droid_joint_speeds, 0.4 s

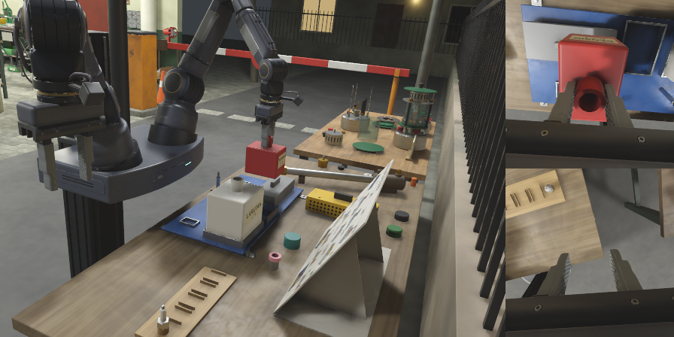R joints 38 12 -3 82 -15 73 -28, 351 -539 337, 0 0 -100, -17 -99 0, 48. L joints -4 19 2 119 -29 48 27, 377 207 221, -1 1 -100, 1 -100 -1, 34. Torso joints 581. Base. Camera 849 -965 592, -38 86 -35, 90 43 7

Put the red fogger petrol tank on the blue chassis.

[0.00, 0.00, 0.00, 0.00, 0.00, 0.00, 0.00, 0.57, -0.48, 0.57, 0.06, -0.23, -0.08, -0.14, 0.67, 0.77, 0.000, 0.000, 0.000, 0.000]
